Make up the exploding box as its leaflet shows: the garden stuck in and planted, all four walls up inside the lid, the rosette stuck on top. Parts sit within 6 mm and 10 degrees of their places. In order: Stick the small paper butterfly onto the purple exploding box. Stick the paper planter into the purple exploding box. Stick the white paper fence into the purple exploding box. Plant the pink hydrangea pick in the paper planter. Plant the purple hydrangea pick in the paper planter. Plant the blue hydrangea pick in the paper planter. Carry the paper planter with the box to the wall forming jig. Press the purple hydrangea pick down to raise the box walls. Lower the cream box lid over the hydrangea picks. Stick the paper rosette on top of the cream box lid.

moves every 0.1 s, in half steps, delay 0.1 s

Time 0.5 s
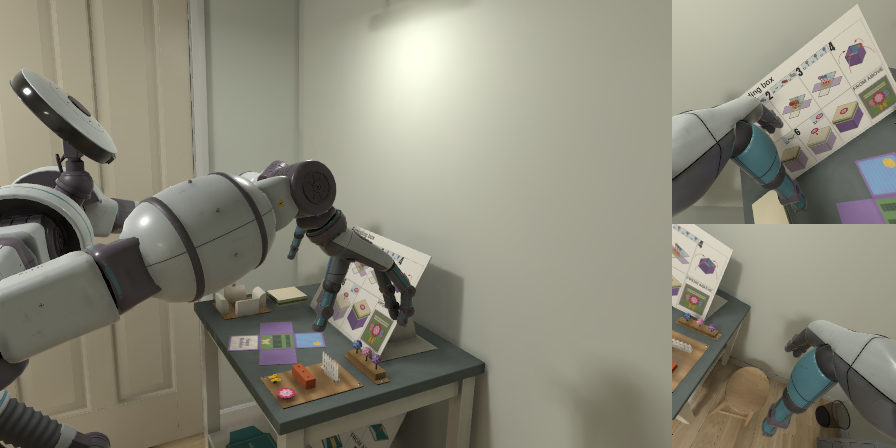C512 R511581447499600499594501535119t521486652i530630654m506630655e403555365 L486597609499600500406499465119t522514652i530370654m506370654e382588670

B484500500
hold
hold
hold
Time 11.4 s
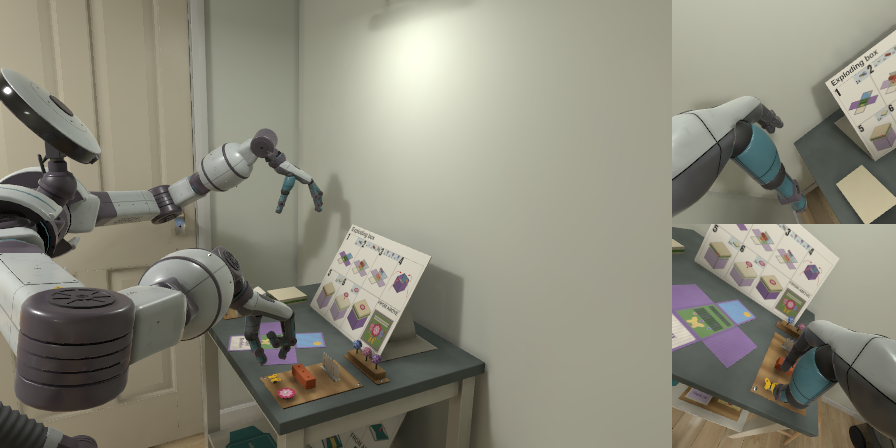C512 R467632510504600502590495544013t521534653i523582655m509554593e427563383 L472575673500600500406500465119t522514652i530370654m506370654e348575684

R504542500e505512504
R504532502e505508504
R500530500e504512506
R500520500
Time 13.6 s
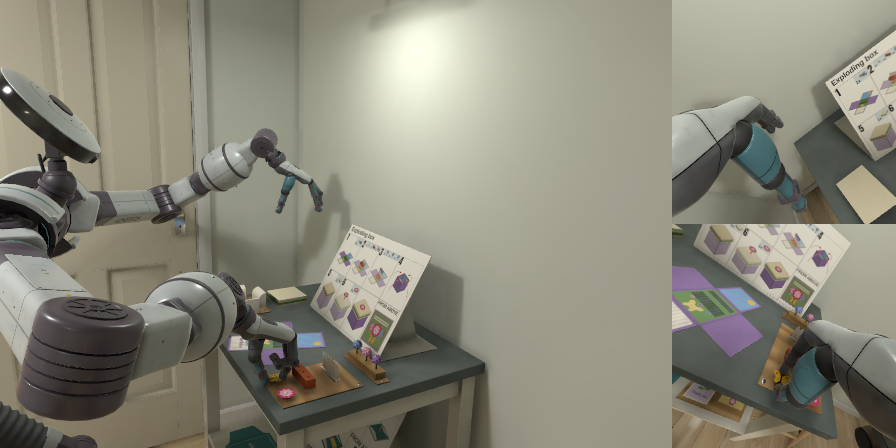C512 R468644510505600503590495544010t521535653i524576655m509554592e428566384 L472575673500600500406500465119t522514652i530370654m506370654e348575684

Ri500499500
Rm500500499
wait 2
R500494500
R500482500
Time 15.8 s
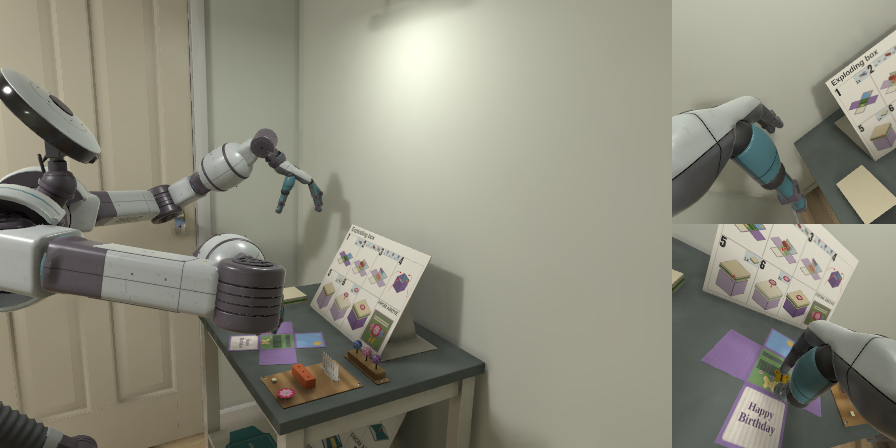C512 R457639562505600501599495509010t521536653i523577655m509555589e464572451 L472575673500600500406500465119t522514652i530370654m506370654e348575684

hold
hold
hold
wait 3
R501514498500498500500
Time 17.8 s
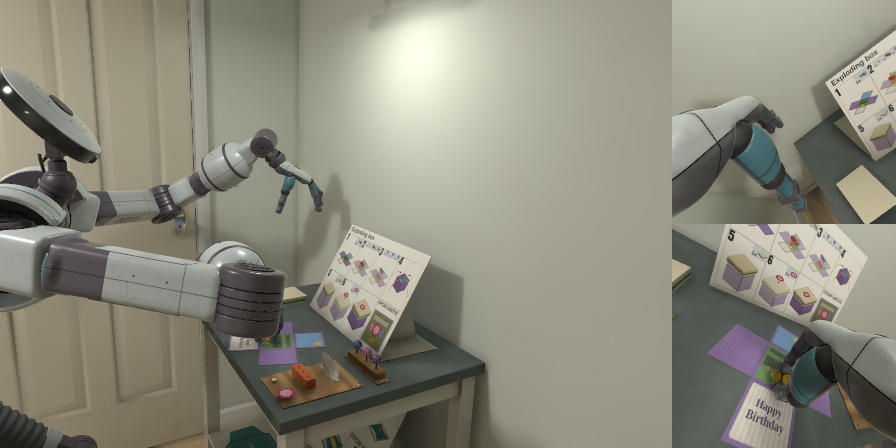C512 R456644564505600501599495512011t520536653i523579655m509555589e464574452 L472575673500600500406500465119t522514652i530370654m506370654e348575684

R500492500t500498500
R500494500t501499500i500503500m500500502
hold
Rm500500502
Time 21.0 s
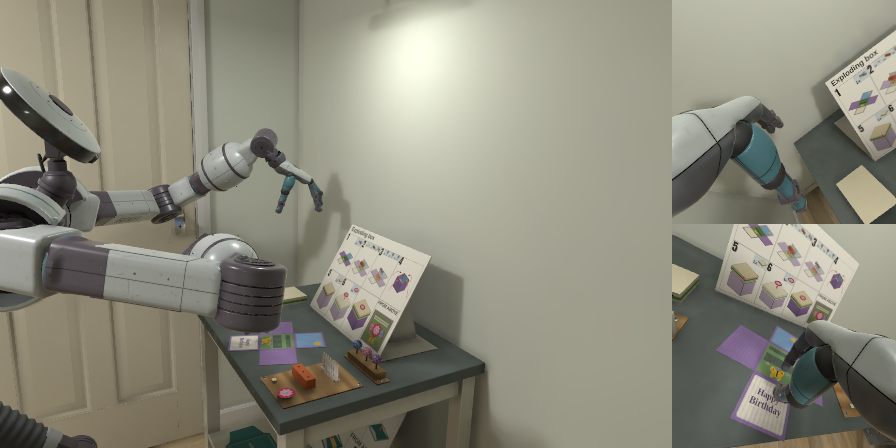C512 R450638563505600502599495512014t521533653i523582655m509554593e465572453 L472575673500600500406500465119t522514652i530370654m506370654e348575684

hold
hold
hold
Rt500495501i500507501m499500505
Rt499481503i501519502m499502523
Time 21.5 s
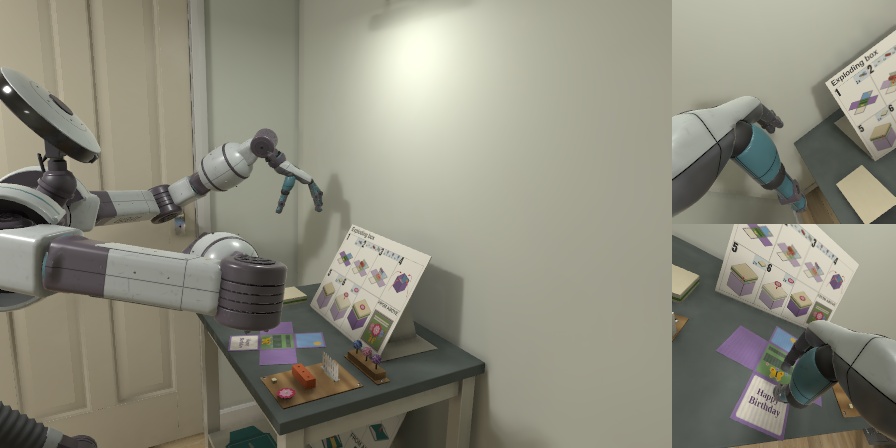C512 R450638563505600501599495512014t522534653i523582655m509554593e465572453 L472575673500600500406500465119t522514652i530370654m506370654e348575684

Rt500467502i504531502m498527550
Rt501463499i507536499m500566554
Rt501472496i509524497m501564535
Rt500483496i507516496m502542510
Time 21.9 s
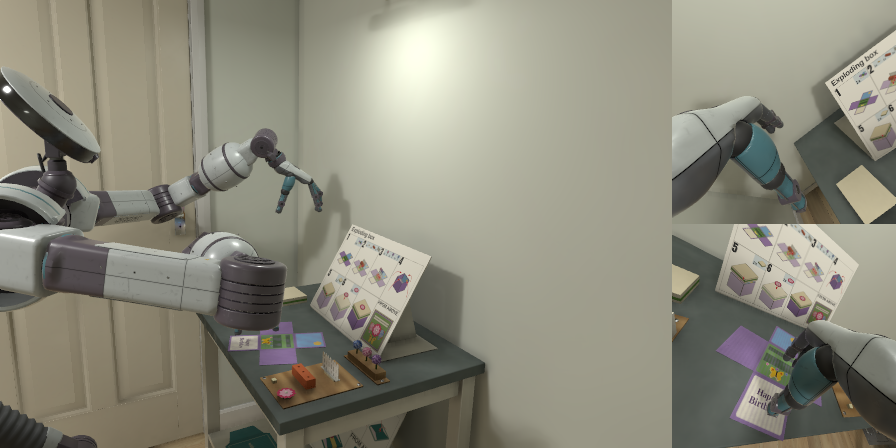C512 R450638563505600501599495512074t521503656i527614657m506581645e465572453 L471575673500600500406500465119t522514652i530370654m506370654e348575684

Ri504507498m502521500
hold
hold
R500496500i500499501m500501500
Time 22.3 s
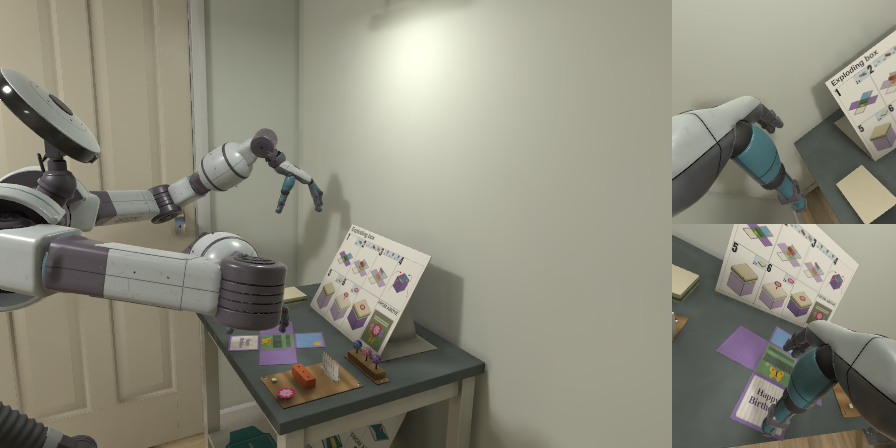C512 R450638563505600501599495512119t521486652i534629654m509628655e465572453 L471575673500600500406500465119t522514652i530370654m506370654e348575684

R501480498t500503501i500493501m500496500
R503464493t500507502i500489501m500492500
R517466470498494499500t500510501i500489500m500490500
R532478444498488499500t500511501m500489500e483474412
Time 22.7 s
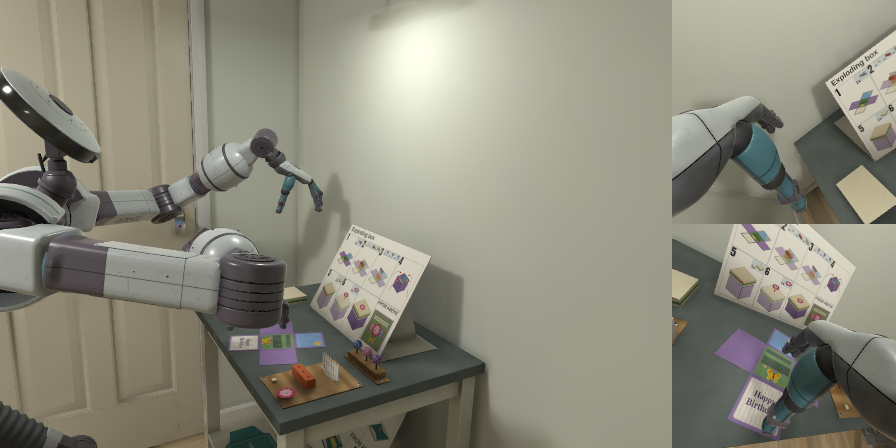C512 R450634562505600501599495512114t521489653i534621656m509626655e465570452 L472575673500600500406500465119t522514652i530370654m506370654e348575684

R546492420499486502500t500510500i500495499m500489500e468478378
R551498409501484503500t500510500i500493500m500489500e453486364
R554500406501482503500t500510500i500491500m500489500e441488360
R554500406500482500500t500510500i500490500m500489500e433488363
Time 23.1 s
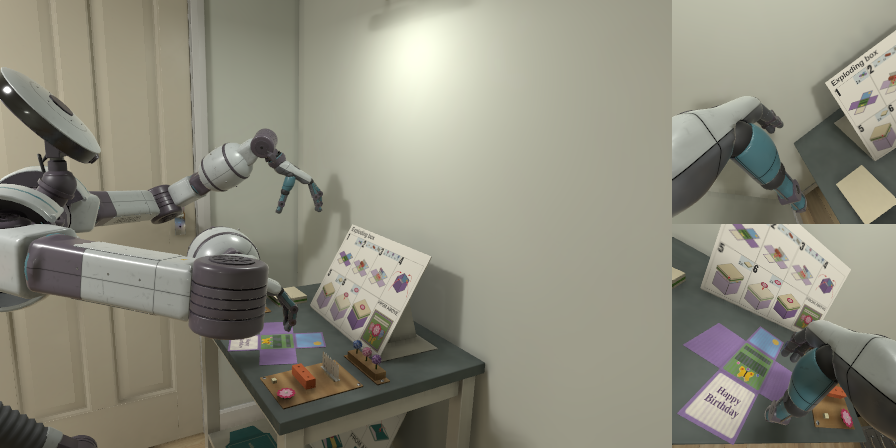C512 R458631549505600501598495521092t522501654i534614655m509614655e458565428 L472575673500600500406500465119t522514652i530370654m506370654e348575684

R552500407500484500500t500509500i500489500m500489500e428492374
R552500407499484502500t500509500i500489500m500489500e423492383
R553500408501482503500t500509500i500489500m500489500e419496396
R553500410502484501500t500509500i500489500m500494500e420494408
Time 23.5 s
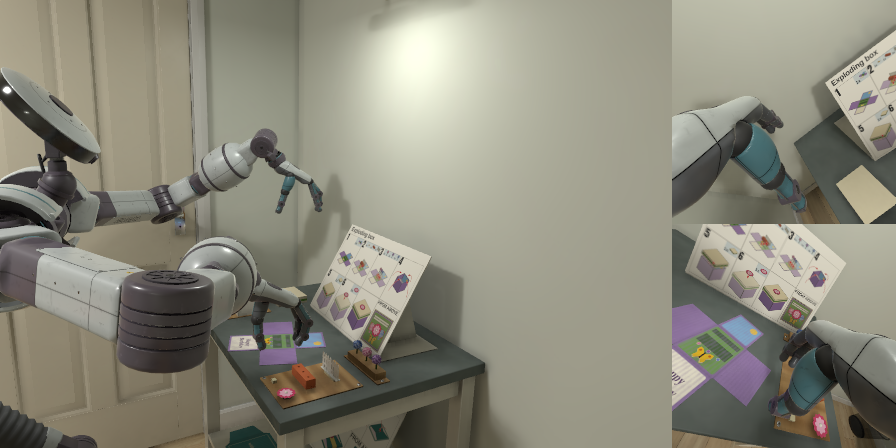C512 R469631529504600501594496534067t522513654i534601655m509600655e443563401 L471575673500600500406500465119t522514652i530370654m506370654e348576684

R544500423500488500500t500509500i500495500m500494500
R533500445500490500500t500499500m500498500
R521500466500494500500t500499499i500498499m500496499
R511500483500496500500t500502500i500498500m500499500
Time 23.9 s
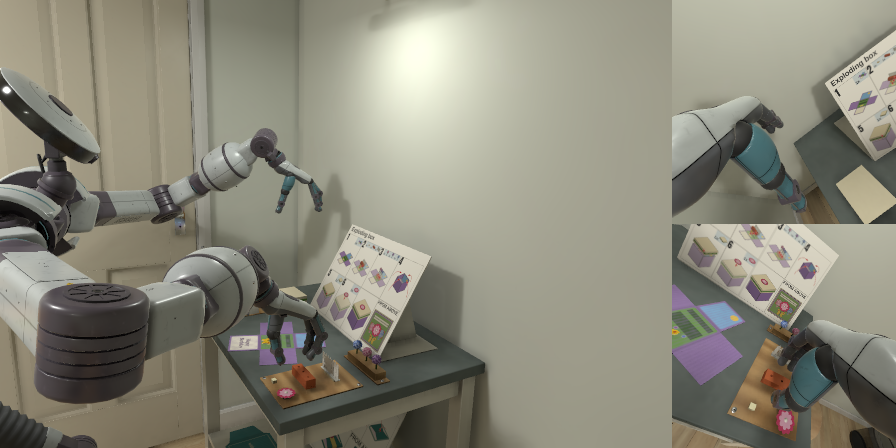C512 R481631510503600501589497545046t522523654i534590655m509590655e429562385 L471574673500600500406500465119t522514652i530370654m506370654e348576684

R505500494t500506500m500499500
hold
Rt500502500i500499500m500499500
Rt500501500i500500499m500500499
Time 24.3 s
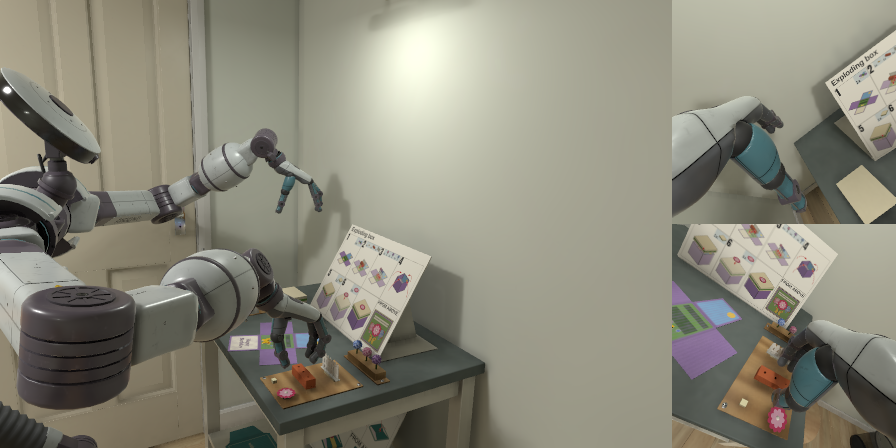C512 R482631508503600502588497547041t522526654i534588655m509588655e427562383 L471575673500600500406500465119t522514652i530370654m506370654e348576684

Ri500500499m500500499
Ri500501500m500501500
Rm500500501
hold
R502502501
R509514504
R516526508
R514532509
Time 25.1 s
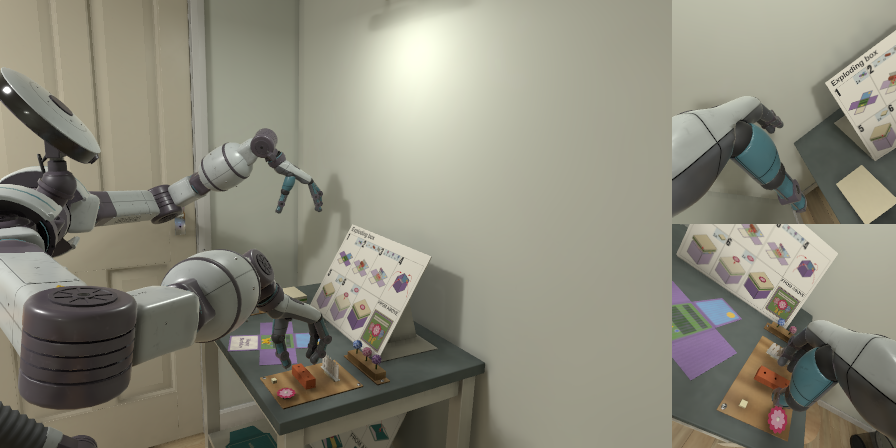C512 R483632508503600502589497546041t522527654i534589654m509588655e428563384 L471575673500600500406500465119t522514652i530370654m506370654e348576684

R508532506500498500500
R504530502
R500528500e503504504
R500516500
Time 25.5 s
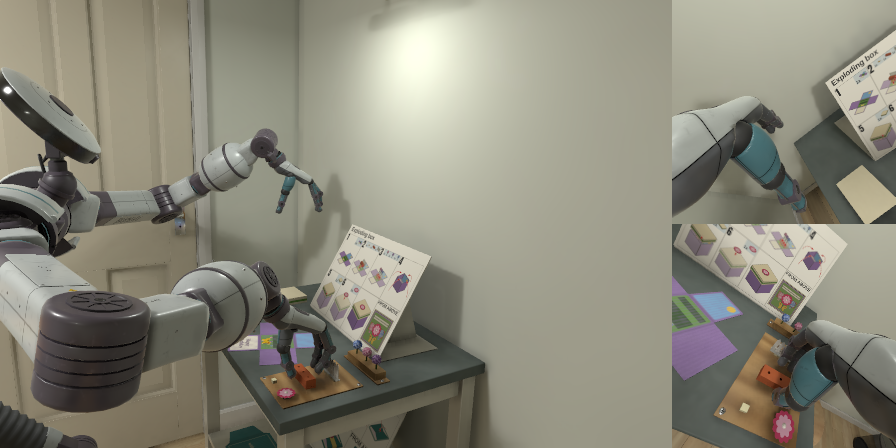C512 R485638509503600501588497547041t522527654i534589654m509588655e430565386 L472575673500600500406500465119t522514652i530370654m506370654e348576684

hold
hold
hold
R500500500t500503500i500499500m500498500
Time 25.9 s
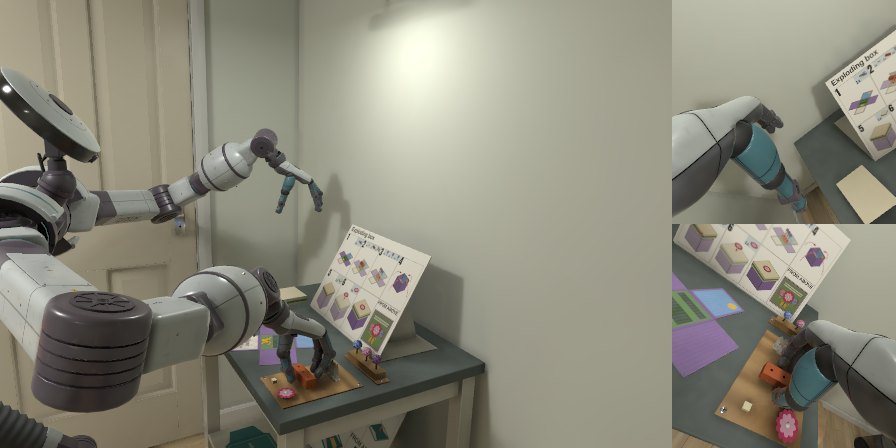C512 R485641509503600501588497547041t522527654i534589654m509588655e430565386 L472575673500600500406500465119t522514652i530370654m506370654e348575684

Rt500506500i500495500m500494500
hold
Rt500506500i500495500m500494500
Rt500505500i500495500m500494500
Rt499505500i500495500m500494500
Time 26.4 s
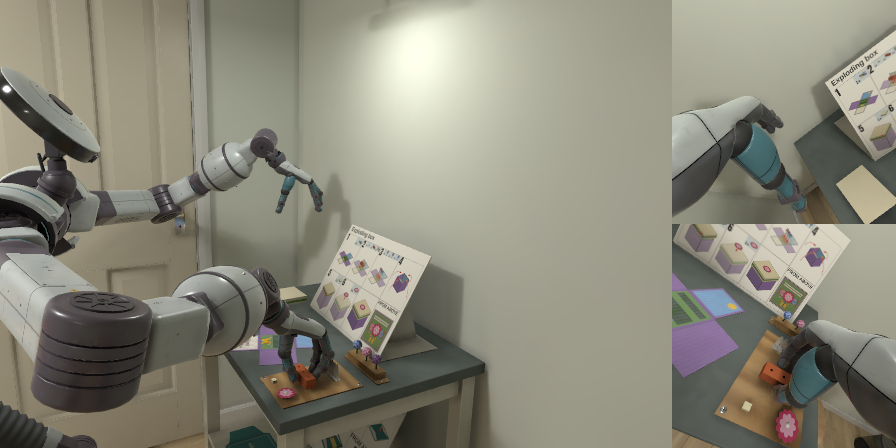C512 R485641509503600502588497547029t522533654i534584655m509582655e430565386 L471575673500600500406500465119t522514652i530370654m506370654e348575684

Rt499502500i500495500m500494500
Rt500500499i500495500m500499499
Ri500495500
Ri500498500m500500499
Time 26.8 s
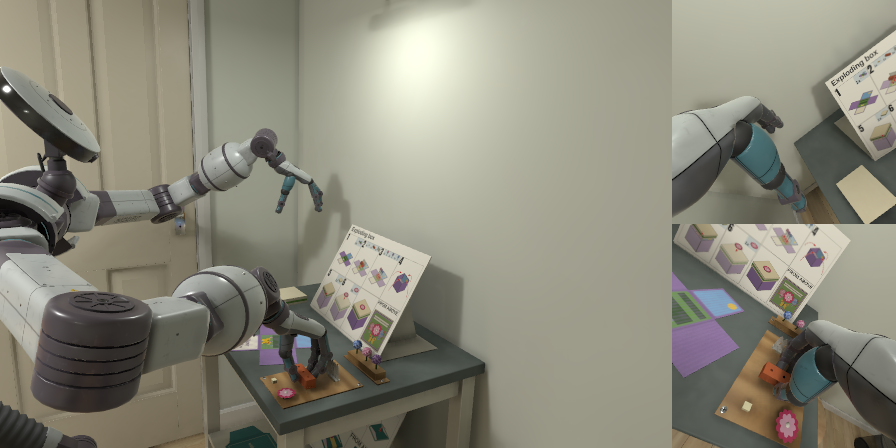C512 R485641509503600502588497547022t521535654i534578655m509577655e430565386 L471575673500600500406500465119t522514652i530370654m506370654e348575684

Rt500509498i500499499m500495499
Rt501516497i499496498m499492498
R500498500t502520495i499493498m499490497
R500486500
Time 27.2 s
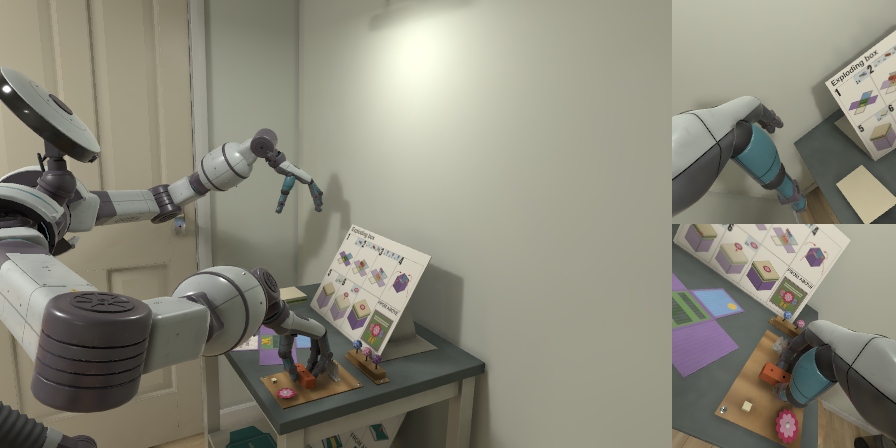C512 R485641509503600502588497547019t522537653i534577654m509576655e430565386 L471575673500600500406500465119t522514652i530370654m506370654e348575684

R499472502t501517495i499492497
R496460509m500491496
R490456522500502500500
R481470549500510500500e539490539
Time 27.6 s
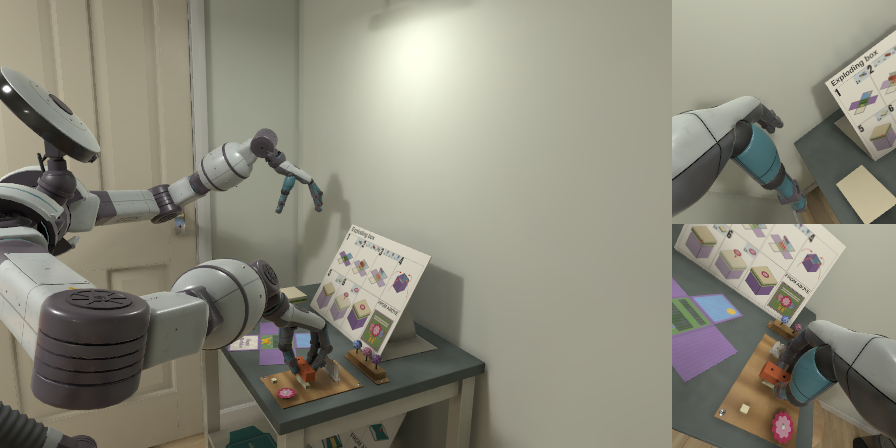C512 R485636510503600502588497547018t522537653i534576654m509576655e430564386 L472575673500600500406500465119t522514652i530370654m506370654e348575684

R473490574500518500500e563494566
R470500590500520500500e575500588
R465500594500518500500e575506601
R463500595500518500500e573508606
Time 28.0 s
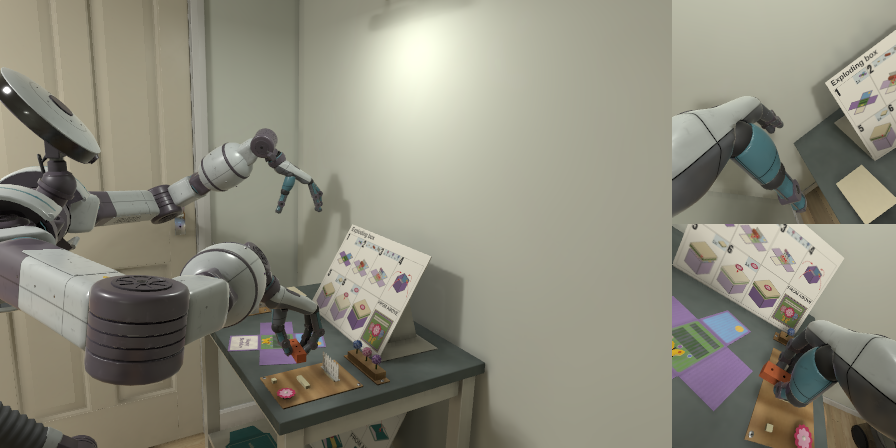C512 R479632524503600502593496537018t522537653i534576654m510576655e441563399 L471575673500600500406500465119t522514652i530370654m506370654e348576684

R463500595500518500500e569506618
R465500596500518500500e563508626
R465500594498518499500e556508627
R470502581498518499500e544506610
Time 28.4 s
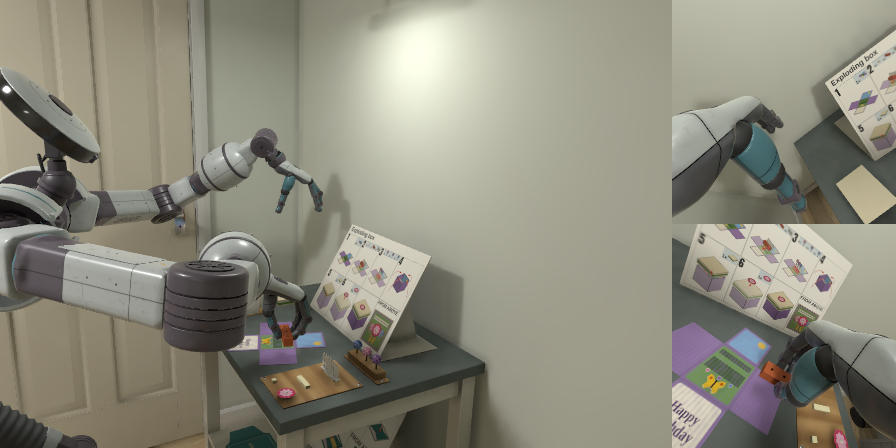C512 R471632545503600502597497524018t522537653i534576654m510576655e456564423 L471575673500600500406500465119t522514652i530370654m506370654e348575684

R475506566500514500500e530508594
R479518552500508500500
R483532540
R489536528
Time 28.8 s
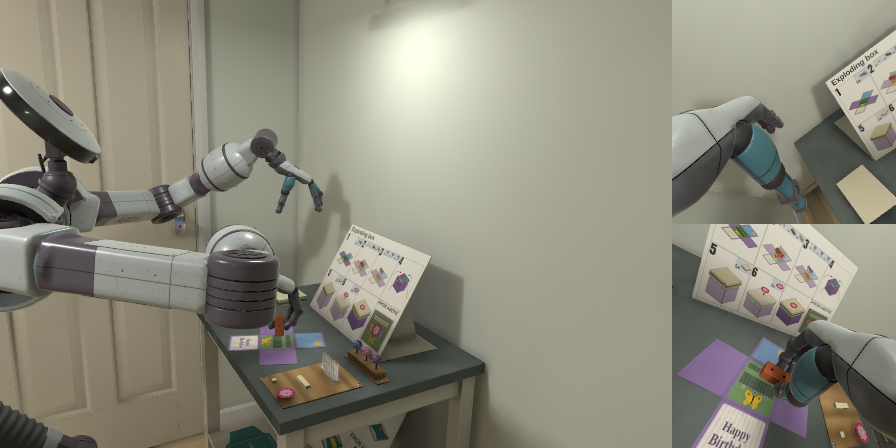C512 R465634561503600501599497513018t522537653i534576654m510576655e463567444 L471575673500600500406500465119t522514652i530370654m506370654e348575684

R494530522
R497518512
hold
hold
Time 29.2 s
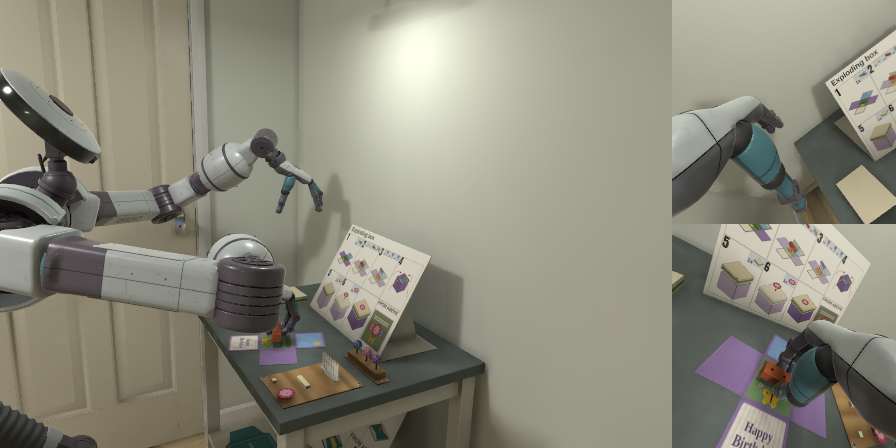C512 R463640565503600500599497513018t522537653i534576654m510576655e464571451 L472575673500600500406500465119t522514652i530370654m506370654e348575684

Ri499493498m499490495
hold
R500502500
hold
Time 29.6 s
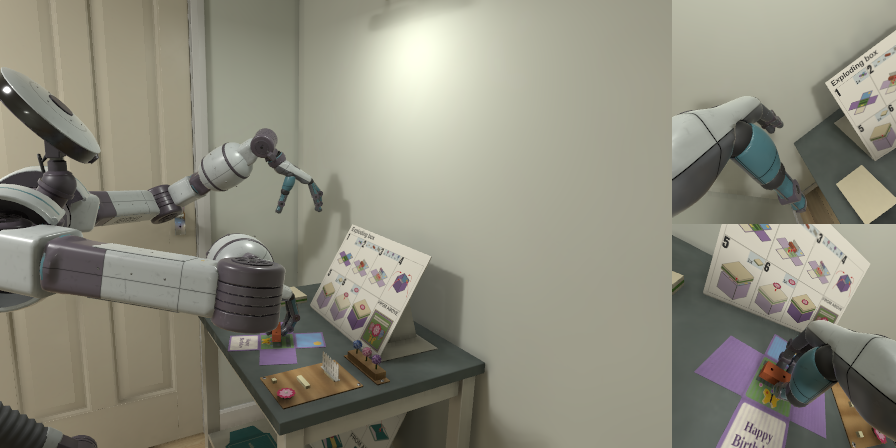C512 R463640565503600501599497514018t522537653i534576654m509576654e464571450 L471575673500600500406500465119t522514652i530370654m506370654e348575684

hold
hold
R501506498500498500500
R501512498500494500500
R501514498e499500493
